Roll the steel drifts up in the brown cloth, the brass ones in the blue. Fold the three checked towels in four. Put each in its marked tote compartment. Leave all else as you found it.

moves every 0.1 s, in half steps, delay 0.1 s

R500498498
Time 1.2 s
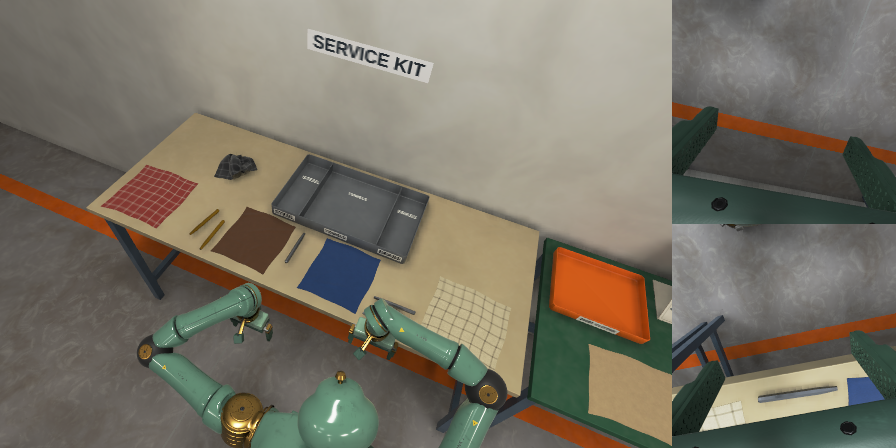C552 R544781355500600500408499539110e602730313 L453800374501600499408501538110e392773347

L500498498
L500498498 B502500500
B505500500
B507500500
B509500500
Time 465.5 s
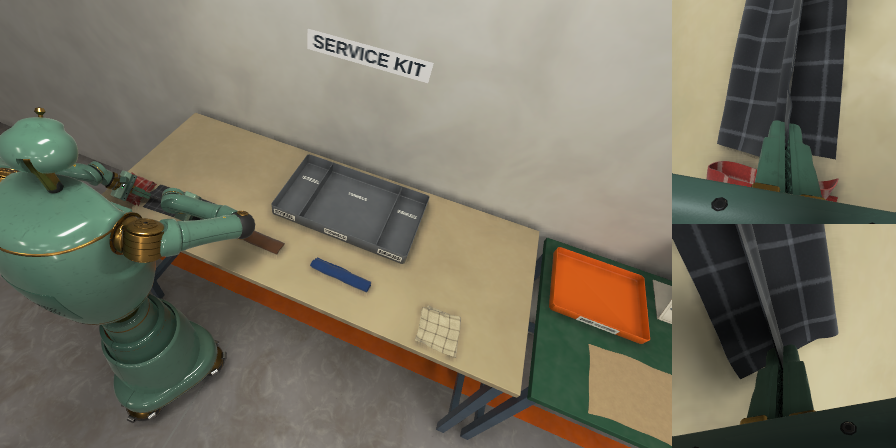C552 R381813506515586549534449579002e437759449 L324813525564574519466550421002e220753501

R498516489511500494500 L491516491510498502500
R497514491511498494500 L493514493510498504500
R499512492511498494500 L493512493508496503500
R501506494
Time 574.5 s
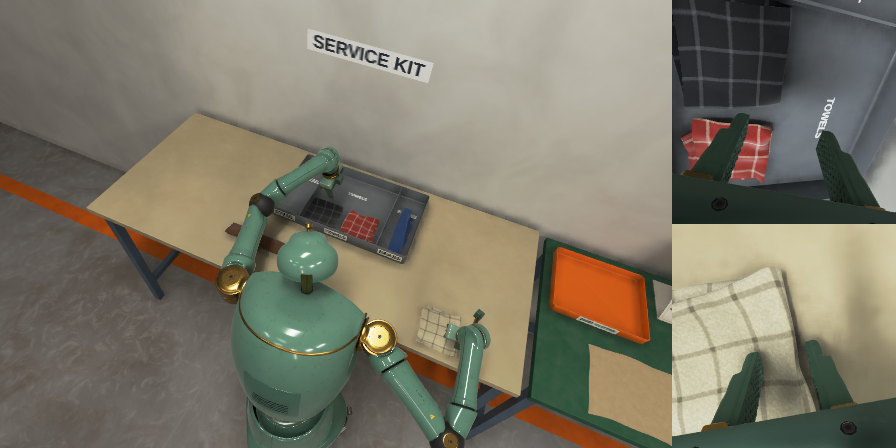C552 R627820383512590541594504465039e593788296 L519787521519596522542471586060e451767480

R502506498498500498496
hold
R502506498498500500495
hold
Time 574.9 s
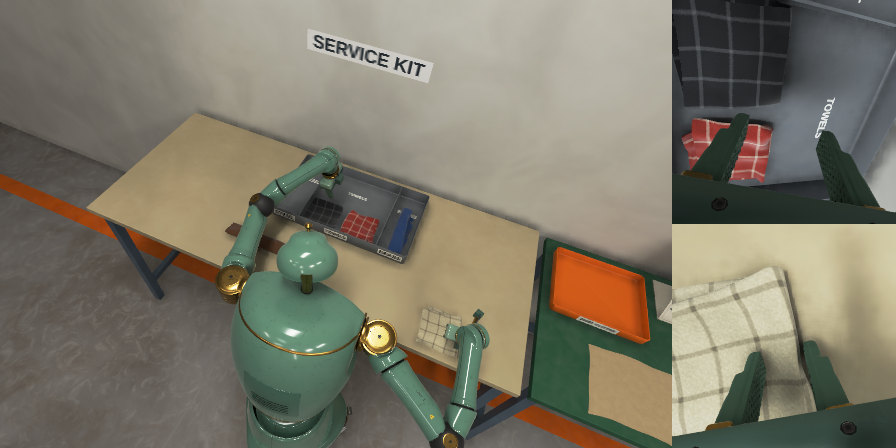C552 R627820383512590541594503465030e593788296 L519787521519596522542471586060e451767480

R502506498498500500495
hold
hold
hold
R500506500498500498495
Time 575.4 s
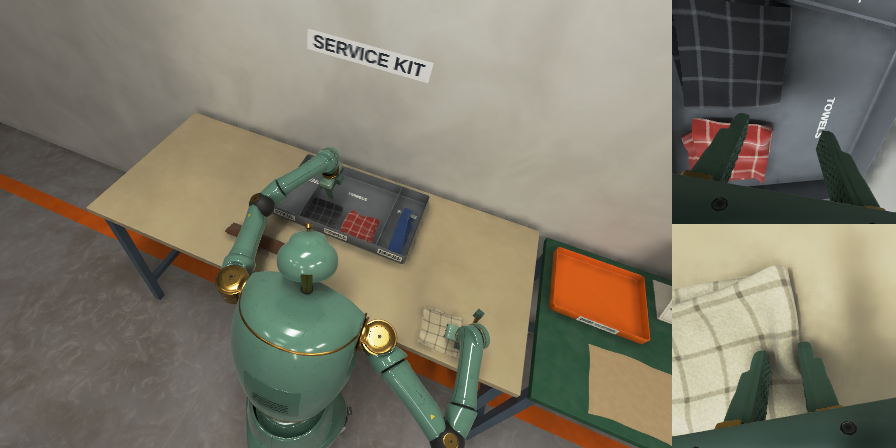C552 R627820383512590541594503465026e593787296 L519787521519596522542471586060e451767480

hold
R502506498
hold
R500506498500500500495
hold
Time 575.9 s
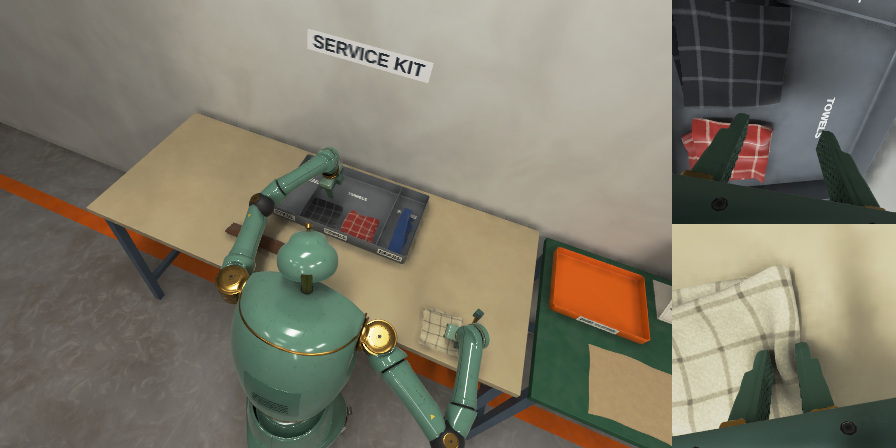C552 R627820383513590541594503465021e593787296 L519787521519596522542471586060e451767480

hold
hold
R502506500498500500494
hold
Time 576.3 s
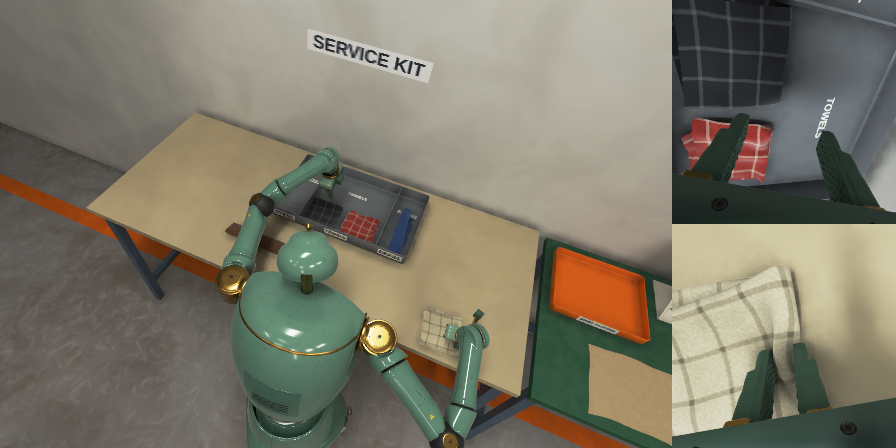C552 R627820383513590541594503465014e593788296 L519787521519596522542471586060e451767480

hold
hold
R500506500500498500496
R500506500500498500504
hold
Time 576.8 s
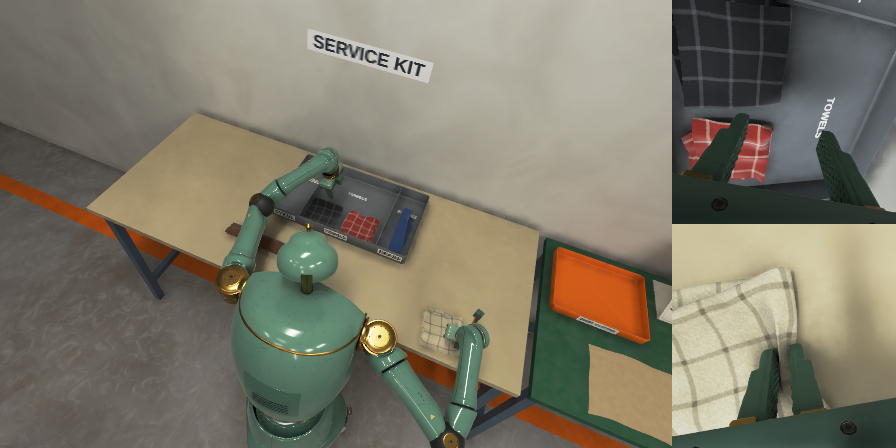C552 R627820383513590541594503465012e593787296 L519787521519596522542471586060e451767480

hold
R500506500498500500492
hold
hold
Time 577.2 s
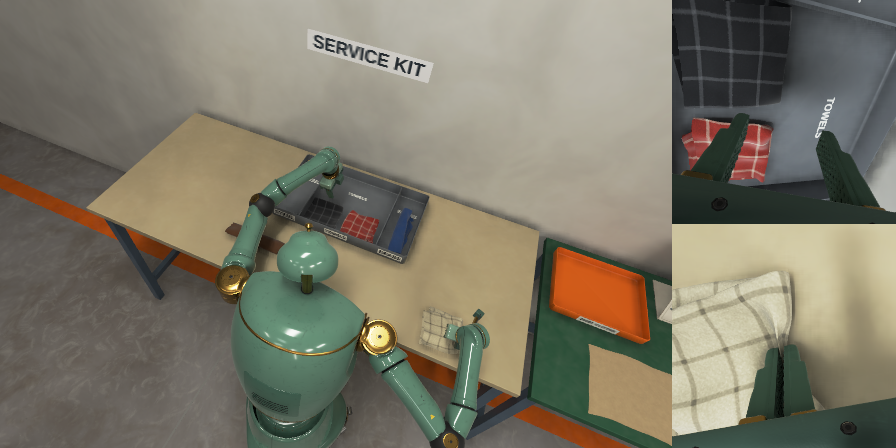C552 R627820383513590541594502466003e593787296 L519787521519596522542471586060e451767480

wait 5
R498500500500500502500
R498494500
R498490502
R498486502
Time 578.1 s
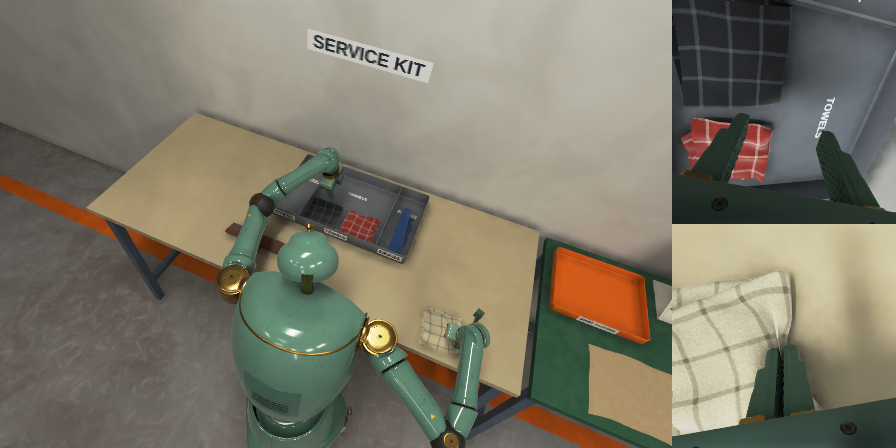C552 R627819383512591541594503465003e593787296 L519787521519596522542471586060e451767480

R496484501501500504500
R492482501503500507500
R489480502503500507500
R491480503
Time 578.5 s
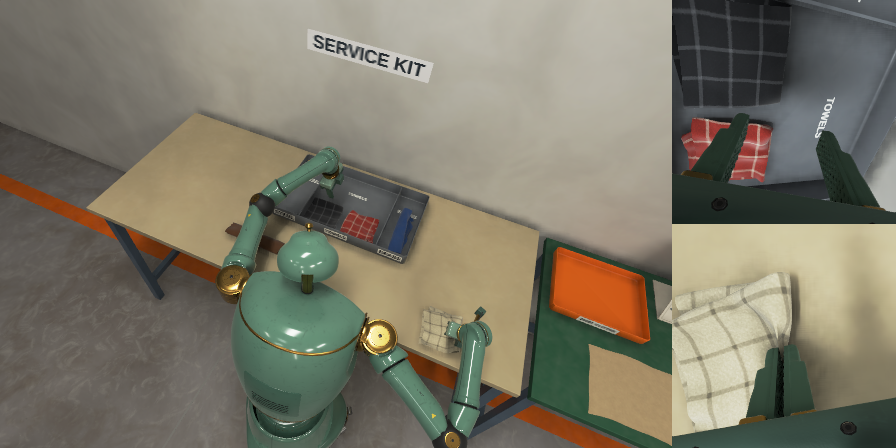C552 R625815383509590542594506466003e594785296 L519787521519596522542471586060e451767480

R491482503501500504500e506498503
R491482503503500507500
hold
R498496500
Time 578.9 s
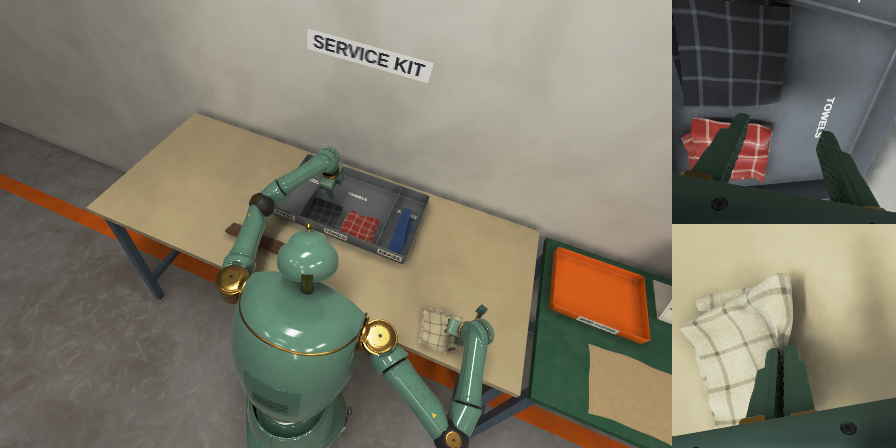C552 R624812384506590543593510465003e595784297 L519786521519596522542471586060e451767480

hold
hold
R495490505500500502500
R488480512
R485474516502500502500
